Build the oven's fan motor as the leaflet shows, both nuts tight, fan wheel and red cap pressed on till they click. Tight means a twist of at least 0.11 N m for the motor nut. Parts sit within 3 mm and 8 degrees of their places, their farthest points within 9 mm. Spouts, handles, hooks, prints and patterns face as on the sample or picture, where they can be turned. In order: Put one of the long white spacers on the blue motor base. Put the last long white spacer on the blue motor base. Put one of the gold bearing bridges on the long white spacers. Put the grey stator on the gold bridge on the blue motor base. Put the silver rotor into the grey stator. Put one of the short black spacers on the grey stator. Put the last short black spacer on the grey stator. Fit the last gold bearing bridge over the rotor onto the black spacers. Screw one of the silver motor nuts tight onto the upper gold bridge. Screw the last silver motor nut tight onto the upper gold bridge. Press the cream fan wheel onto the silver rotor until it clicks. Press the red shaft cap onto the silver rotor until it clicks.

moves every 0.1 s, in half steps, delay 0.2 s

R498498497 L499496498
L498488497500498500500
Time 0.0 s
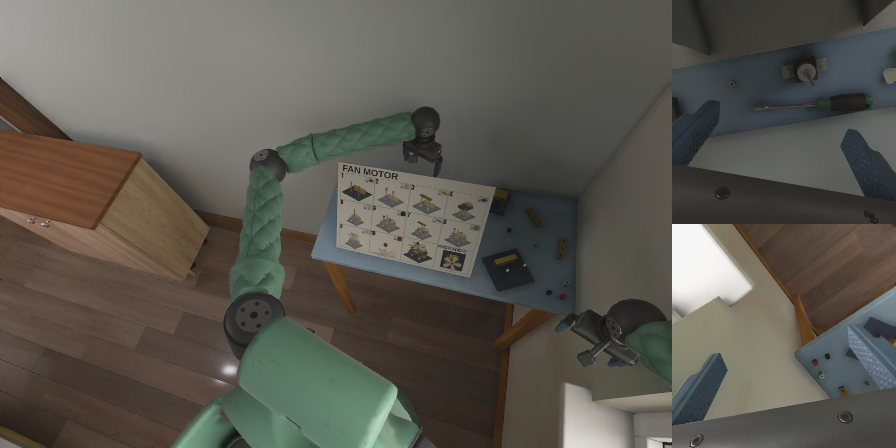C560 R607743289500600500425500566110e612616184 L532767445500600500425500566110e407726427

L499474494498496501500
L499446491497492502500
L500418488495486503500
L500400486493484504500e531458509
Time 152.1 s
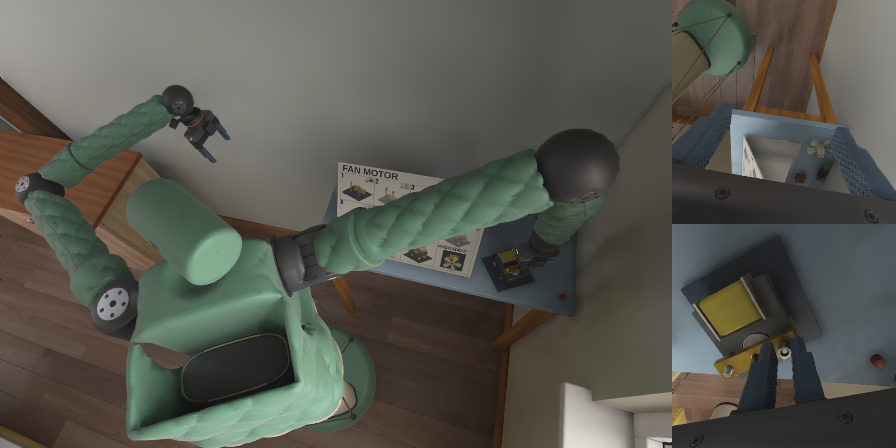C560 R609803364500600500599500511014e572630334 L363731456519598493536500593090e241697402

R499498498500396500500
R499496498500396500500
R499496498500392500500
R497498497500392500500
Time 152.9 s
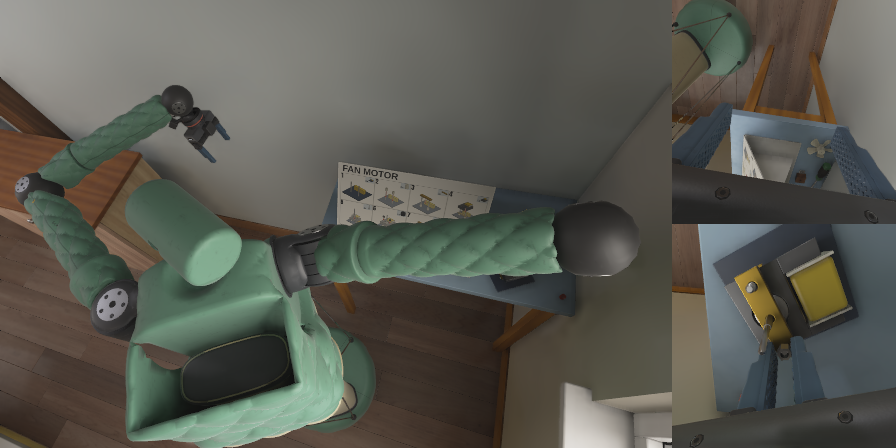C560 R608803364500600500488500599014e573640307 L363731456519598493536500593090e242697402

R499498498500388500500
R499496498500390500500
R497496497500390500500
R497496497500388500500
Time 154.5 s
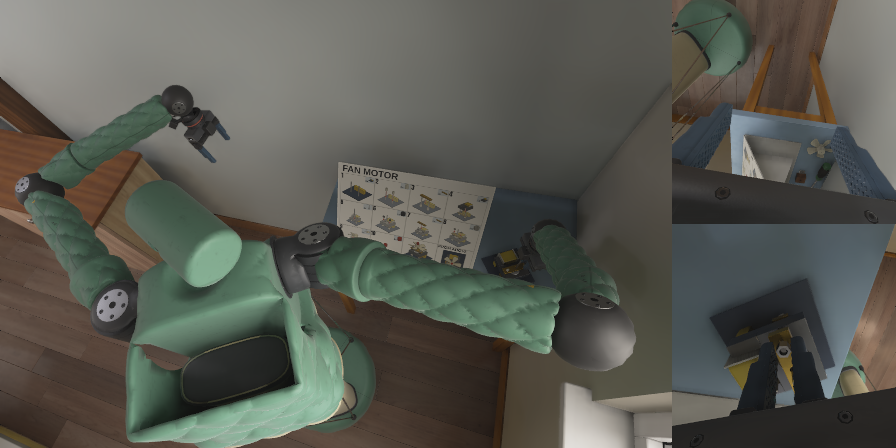C560 R608803364500600500517500401014e572661279 L363731456519598493536500593090e242697402

R499498496502500499492
hold
hold
hold
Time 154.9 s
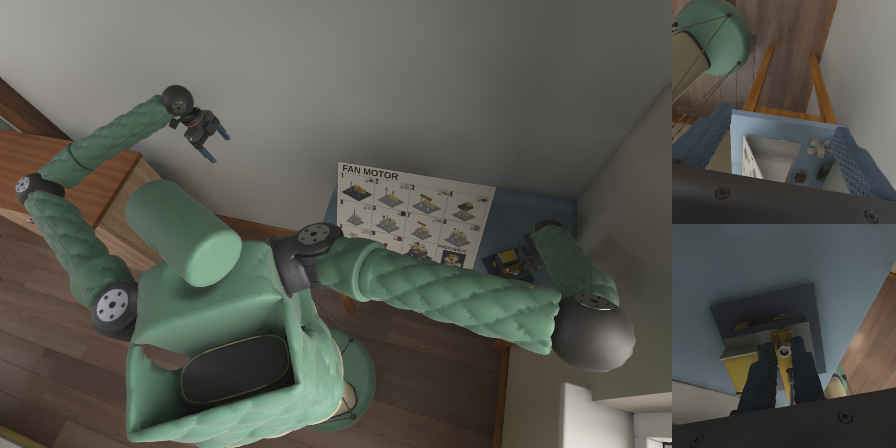C560 R609803364500600500525500403013e572661279 L363731456519598493536500593090e242697402

hold
hold
R497498497500546500504e507500515
R497500497500590500500
R497500497500610500500e509490526
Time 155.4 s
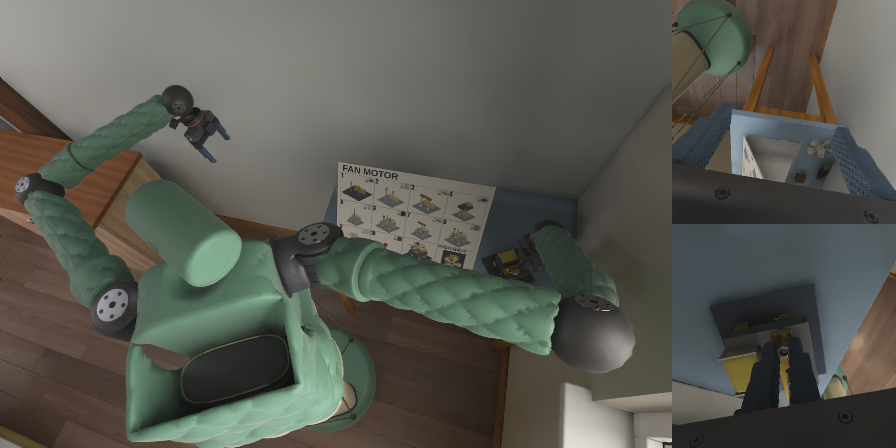C560 R609803364500600501522500403010e572661279 L363731456519598493536500593090e242697402

R497502497500610500500
R497502497500614500500
R499502496500612500500e509488529
R499502496498612501500
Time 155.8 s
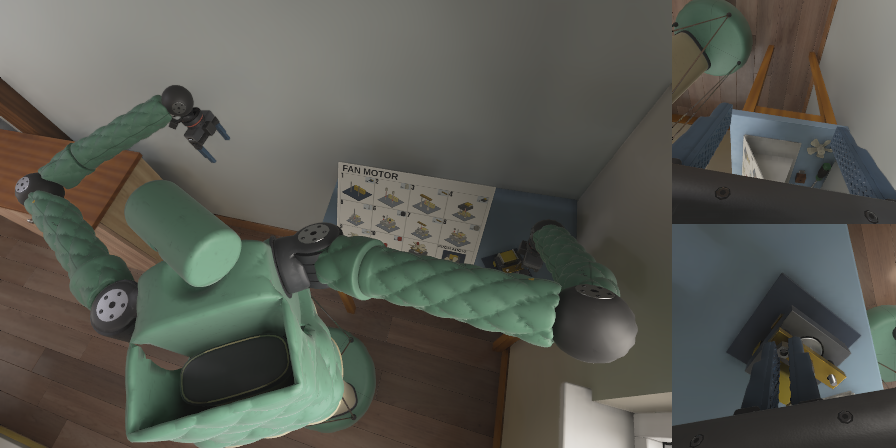C560 R609803364501600501447501415010e572658282 L363731456519598493536500593090e242697402

R499502496500612500500
R499502496500612500500
R497502497500610500500
R496502495500610500500
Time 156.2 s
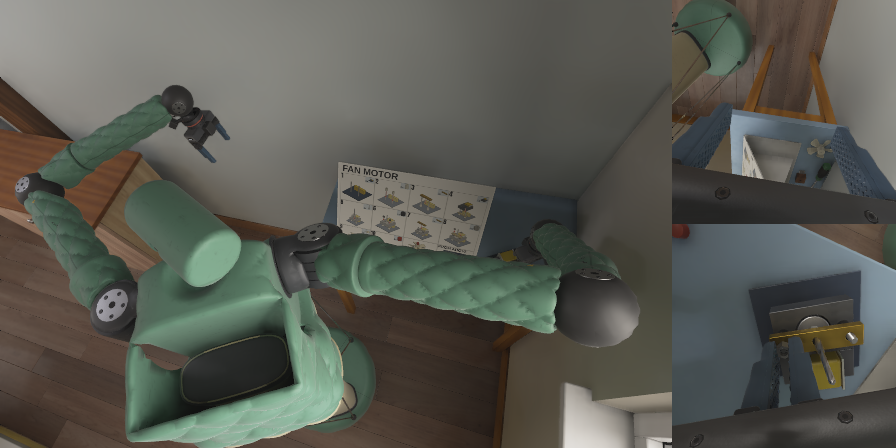C560 R609803364501600500402501480010e573654287 L363731456519598493536500593090e242697402

R496502495500610500500e508482540
R496502495501612502500
R496502495501614502500
R496502495500614500500
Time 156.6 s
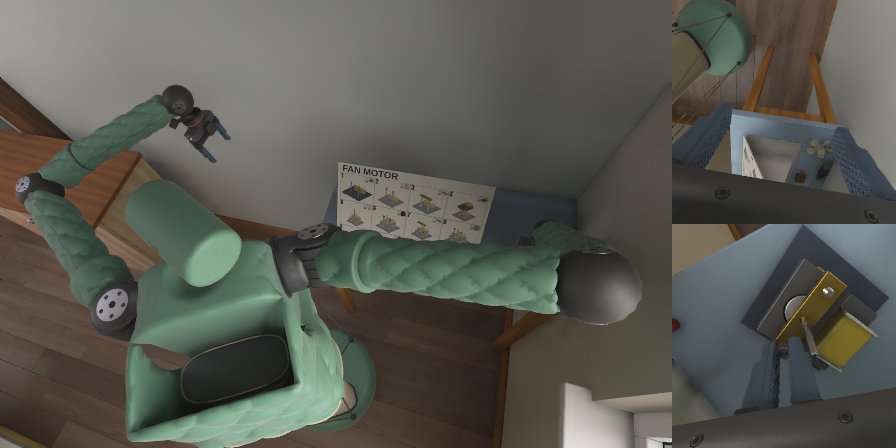C560 R609803364501600500417501556010e573648294 L363732456519598493536500593090e242697402

R496502495500612500500
R496502495500612500500
R496502495498612501500
R496502495500612503500
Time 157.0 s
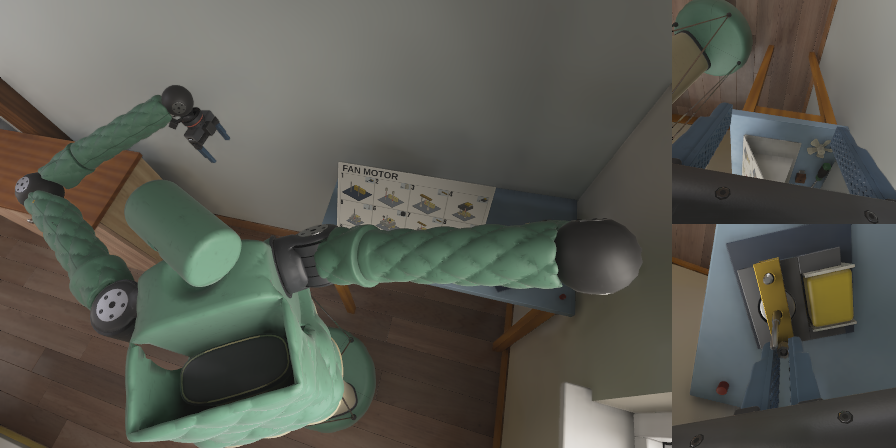C560 R609803364501600501483499599010e574642303 L363731456519598493536500593090e242697402

R496502495500612500500
R496502495500612500500
R496502498500612500500
R496502498500610500500
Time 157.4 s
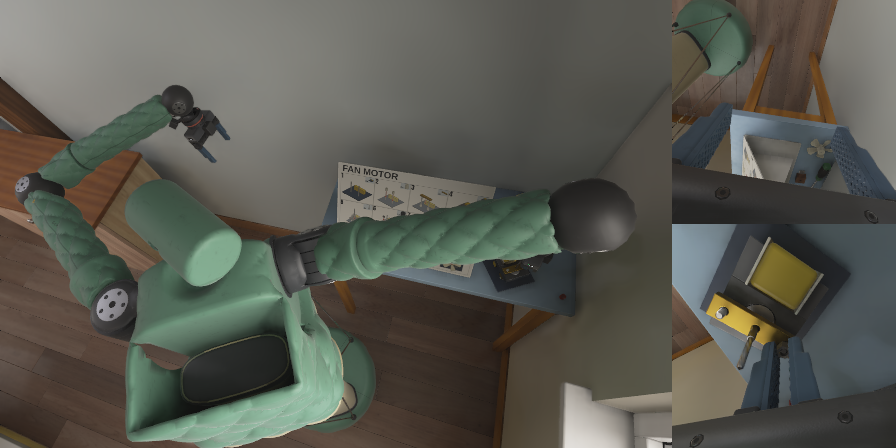C560 R609803364501600500560499580010e573636317 L363731456519598493536500593090e242697402

R497502497500612500500
R497502497500614500500
R497502497500604500500
R497500497500566500500
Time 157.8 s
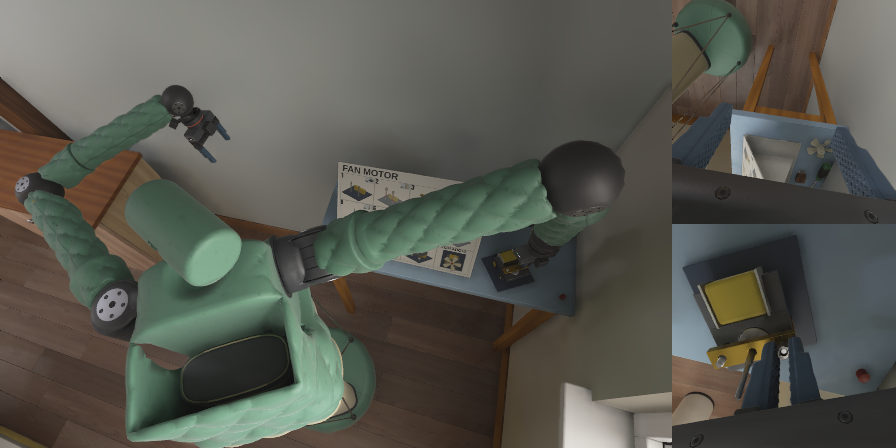C560 R609803364501600500599499512010e572631331 L363731456519598493536500593090e242697402

R497498497500528500510
R497498497500504500504
hold
hold
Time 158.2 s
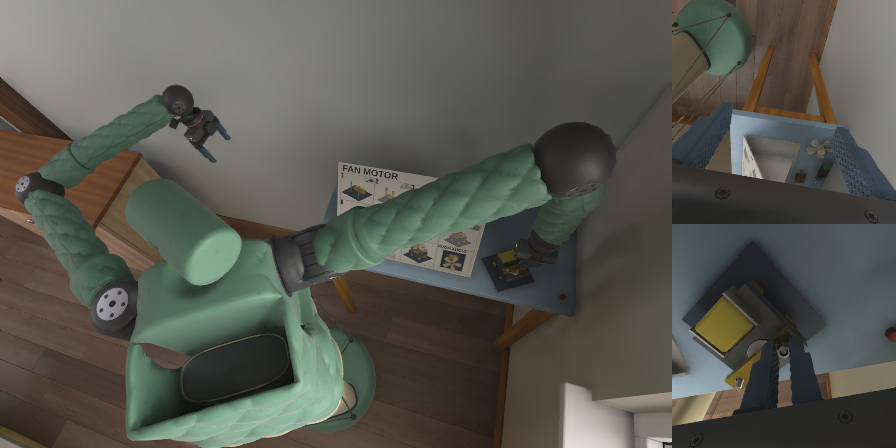C560 R609803364500600500596500473020e572630339 L363732456519598493536500593090e242697402

hold
hold
hold
hold
hold
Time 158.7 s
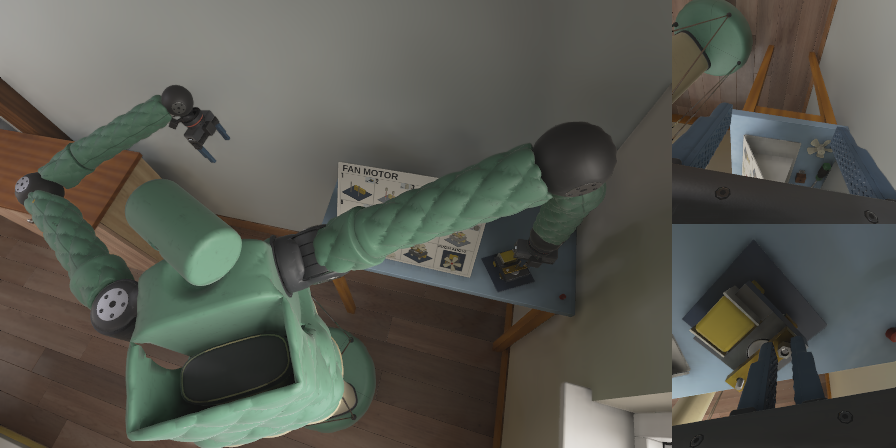C560 R608803364500600500596500473014e572630339 L363731456519598493536500593090e241697402

hold
hold
R499496496
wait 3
R500498497500456500500
R500498497500410500500
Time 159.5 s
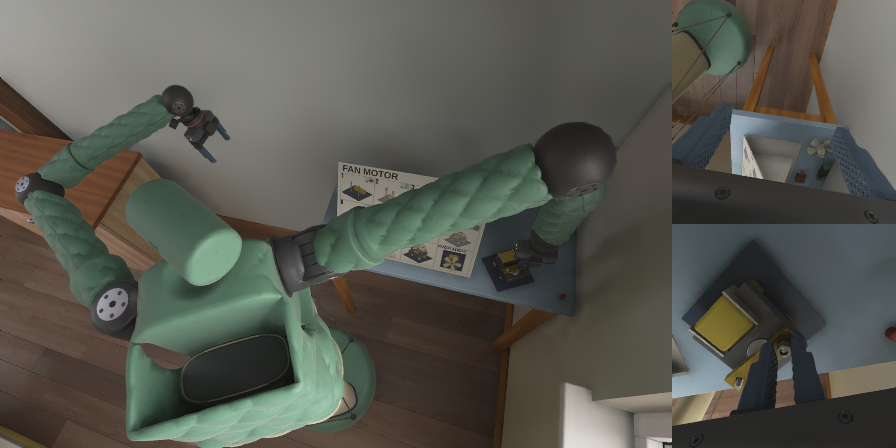C560 R609803363500600500596500473014e571630339 L363731456519598493536500593090e242697402

R500496497500390500500
R499496496500392500500
R497496497500390500500
R497498497500388500500
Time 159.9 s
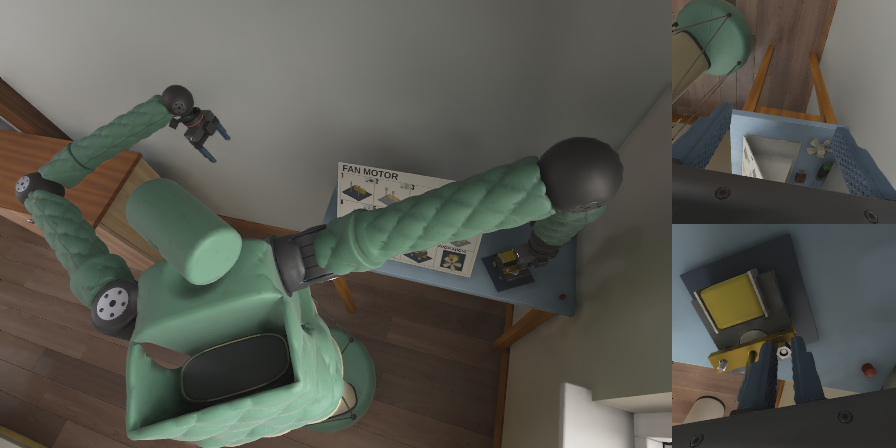C560 R609803364500600500597500524014e572631330 L363731456519598493536500593090e242697402

R499498498500390500500
R499498498500390500500
R499496498500390500500
R497496497500390500500
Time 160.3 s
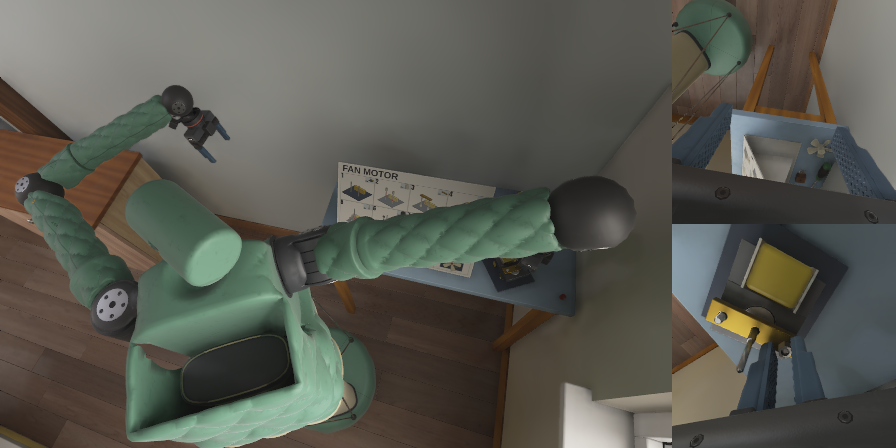C560 R609803363501600500550499586014e573636316 L363731456519598493536500593090e242697402

R499496496500390500500
R497498497500390500500
R499498498500388500500
R499496498499390498500
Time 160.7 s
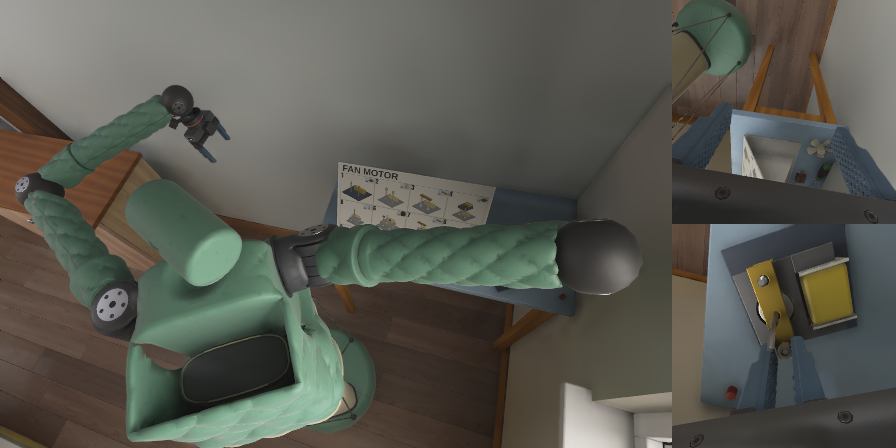C560 R609803363500600500473500596014e573643301 L363731456519598493536500593090e242697402

R499496498499390498500
R497498497500390500500
R499498498500390500500
R500496497500390500500
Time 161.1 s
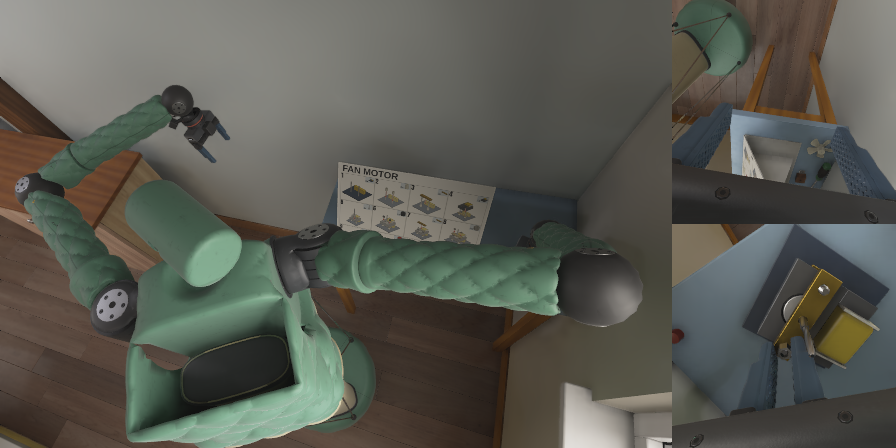C560 R609803363501600500411501546014e573649292 L363731456519598493536500593090e242697402

R497496497500388500500e502530477
R497496497500388500500
R499496498499390498500
R499496498499390498500e504526486
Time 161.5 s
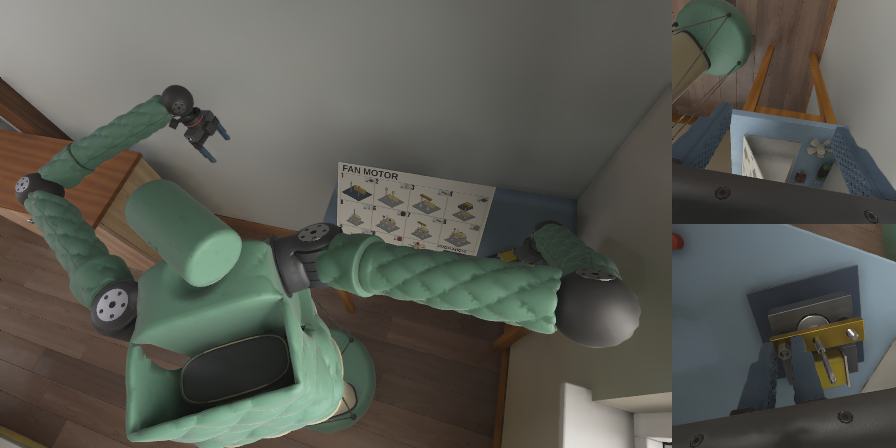C560 R609803363500600501405500468014e573655286 L363731456519598493536500593090e242697402

R499498498500390500500
R499498498500390500500
R497498497500390500500
R499496496500398500500e502520490
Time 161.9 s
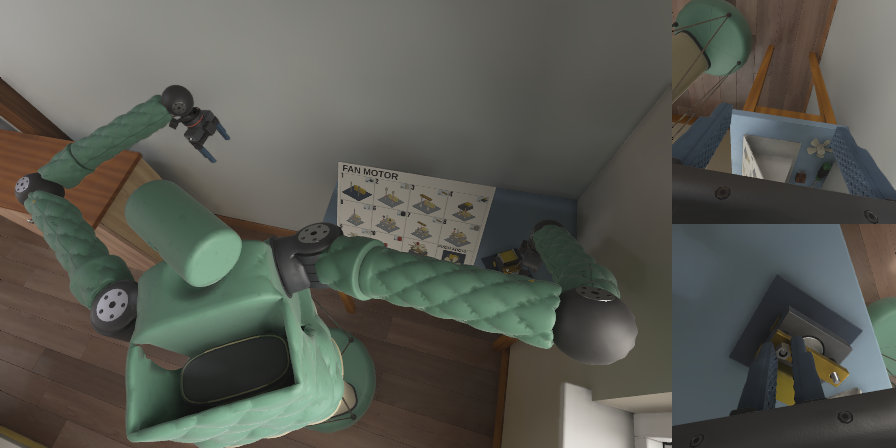C560 R609803364500600500457500410014e572659281 L363731456519598493536500593090e242697402

R499496496500434500500
R499496498500476500500
hold
R499498498500500500492
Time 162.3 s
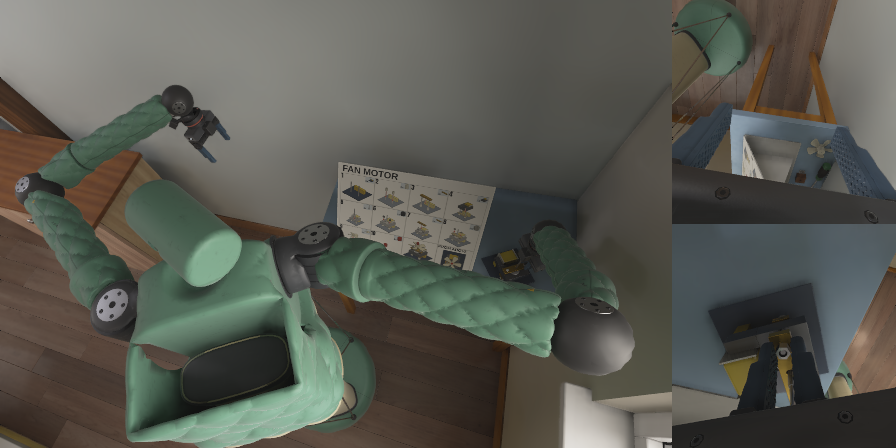C560 R609803363500600500523500403014e572662278 L363731456519598493536500593090e242697402

hold
hold
hold
hold
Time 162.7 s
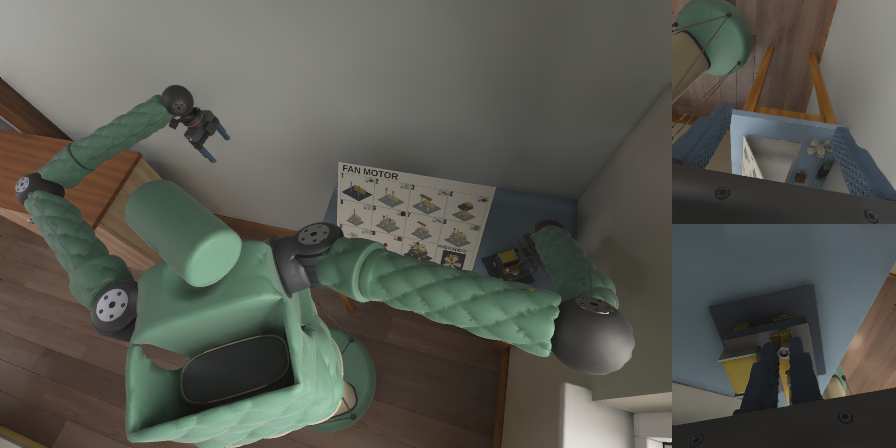C560 R609803364500600500525500403011e572662278 L363731456519598493536500593090e242697402

R499496496500500500504
hold
hold
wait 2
R499498496500546500500
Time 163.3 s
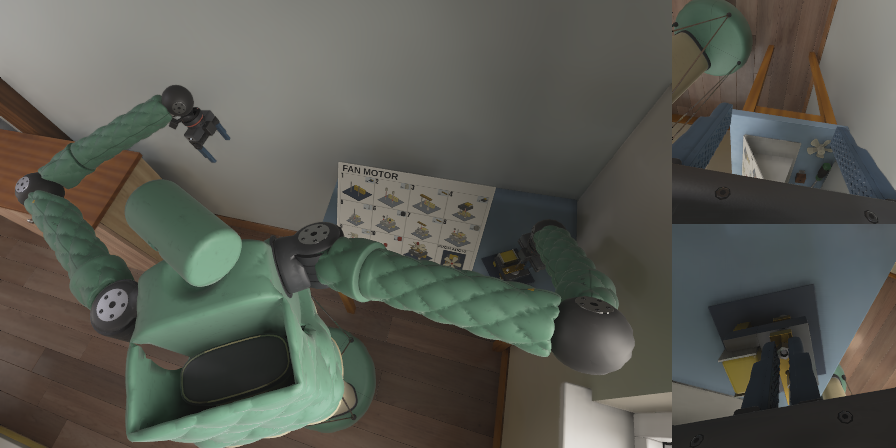C560 R609803364500600500525500403010e572662278 L363731456519598493536500593090e242697402

R499500496500590500500e507492520
R497500497500608500500
R497502497500612500500e509490526
R499504496500614500500
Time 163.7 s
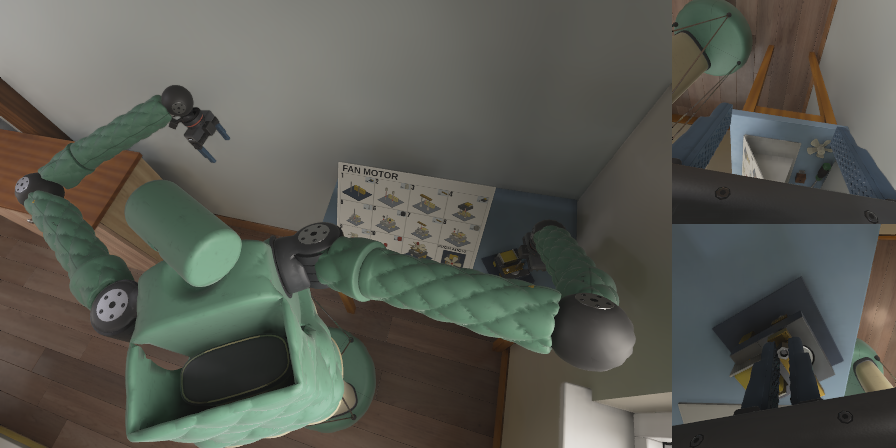C560 R609803364500600500485500401010e572661279 L363732456519598493536500593090e242697402

R499504496500612500500e510488531
R499506496500614500500
R499506496500612500500e510488533
R499506496500612500500
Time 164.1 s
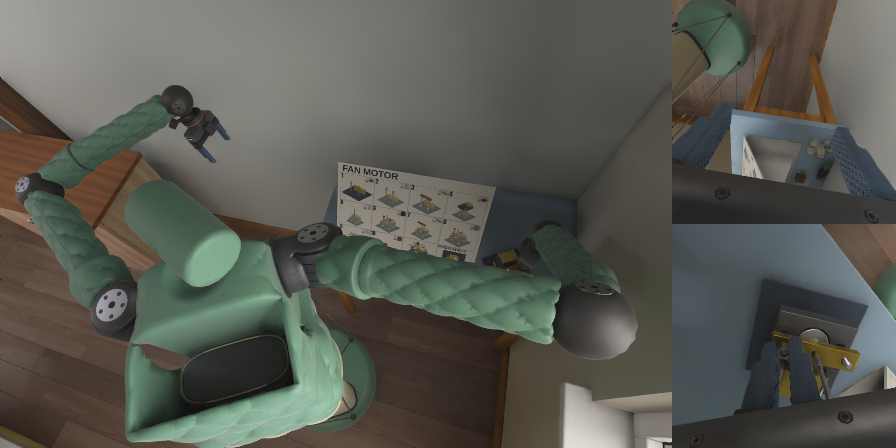C560 R609803364500600501418501442010e572657283 L363732456519598493536500593090e242697402

R499506496498612501500
R499506496498612501500e511482543
R499506496500612500500
R499506496500612500500
